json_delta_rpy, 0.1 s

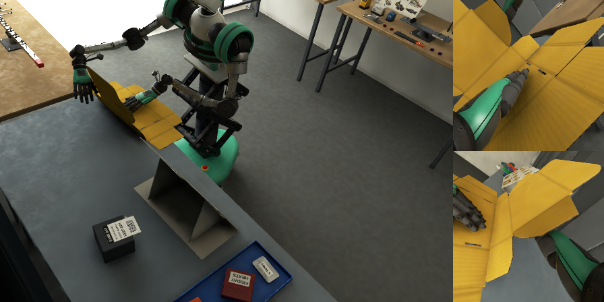R 637 -140 861, 11 28 -95, 35 89 30, 28, tips 53 105 74, 27 143 97, 4 153 102, -17 145 97, -40 123 85. L 433 -29 764, 25 -3 -97, -95 19 -25, 30, tips 56 -104 74, 26 -143 97, 3 -154 101, -18 -144 98, -39 -120 88. Base. Camera 1253 1321 2059, -54 -47 -70, -74 66 12

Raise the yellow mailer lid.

{"right": {"position": {"x": -16.2, "y": -0.2, "z": 6.8}, "rotation": {"roll": -0.9, "pitch": 0.3, "yaw": 3.5}, "grip": 0.30, "thumb": {"thumb_x": 1.5, "thumb_y": -0.3, "thumb_z": 0.0}}, "left": {"position": {"x": 1.1, "y": -0.3, "z": -1.8}, "rotation": {"roll": -0.3, "pitch": -1.0, "yaw": 0.0}, "grip": 0.16}}
